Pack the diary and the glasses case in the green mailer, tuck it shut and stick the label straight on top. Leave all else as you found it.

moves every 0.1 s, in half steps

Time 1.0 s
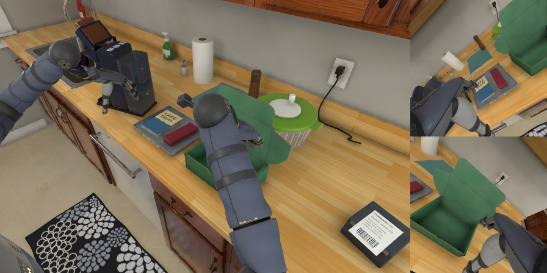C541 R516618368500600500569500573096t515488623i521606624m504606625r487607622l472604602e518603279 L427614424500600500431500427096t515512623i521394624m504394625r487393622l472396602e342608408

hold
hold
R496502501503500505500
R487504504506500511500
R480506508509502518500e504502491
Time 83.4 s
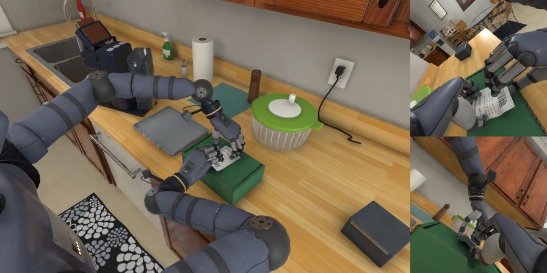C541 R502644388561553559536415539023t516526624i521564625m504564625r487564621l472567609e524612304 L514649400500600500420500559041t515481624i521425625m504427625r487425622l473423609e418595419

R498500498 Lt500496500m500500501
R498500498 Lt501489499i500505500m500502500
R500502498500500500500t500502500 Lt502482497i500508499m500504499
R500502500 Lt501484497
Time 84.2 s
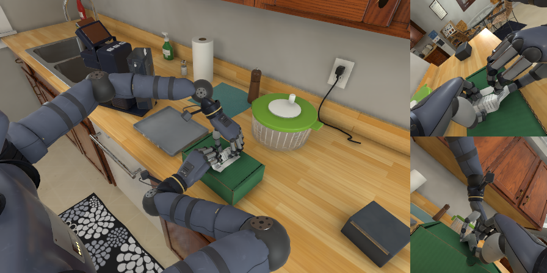C541 R501644387561553559536415539019t515530624i521564625m504564625r487564621l472567609e524613304 L514649401501600500420500559027t516473623i521431625m504429624r487431622l473429609e418595419

R496502497 Lt500504501i500496501
R495502497 Lt500501501i500498501m500501501l500503500
R493500495 Lt500501500r500502499
R490500490 Ll500503500
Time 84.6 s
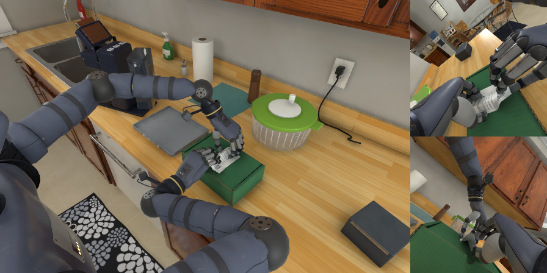C541 R500644386561553559536415539019t515530624i521564625m504564625r487564621l472567609e524613304 L514649401501600500420501559029t515474624i521431625m504430625r487431622l473431609e418596419

R486500487 Lm500501500
R485502485 Lt500501500
R483502482e498518498
R483502484e499524496
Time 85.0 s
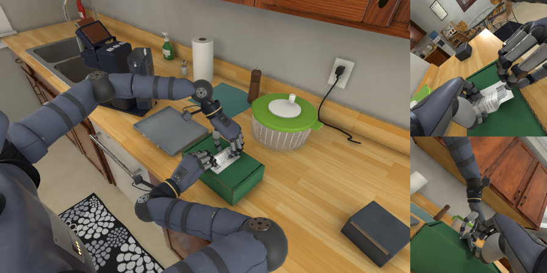C541 R497644383561553559536415539019t515530624i521564625m504564625r487564621l472567609e524615304 L514649400501600500420501559029t515475624i521431625m504430625r487432621l473433609e418596419

R490500490
hold
hold
Lt500501500
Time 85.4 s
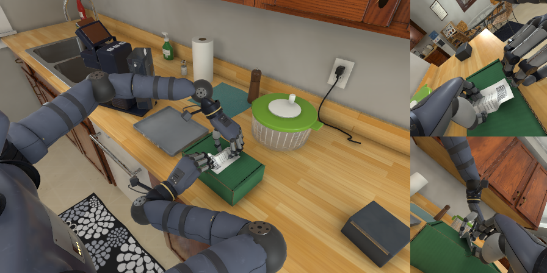C541 R495644381561553559536415539019t515530624i521564625m504564625r487564621l472567609e523617304 L514649400501600500420501559029t515475624i521431625m504430625r487432621l473433609e417596419

hold
hold
R502502502
R501502504
